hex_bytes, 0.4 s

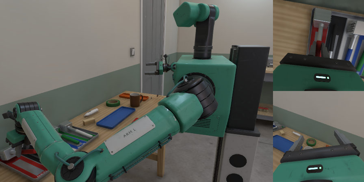R 76 230 1362, -99 7 15, 10 -41 90, 110. L -483 459 660, -35 93 12, 46 5 89, 18. Base. Camera 523, 0 28 96, 100 1 0

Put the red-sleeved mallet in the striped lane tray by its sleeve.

8008007FF80080080000070F80190E800800800FFF800800800
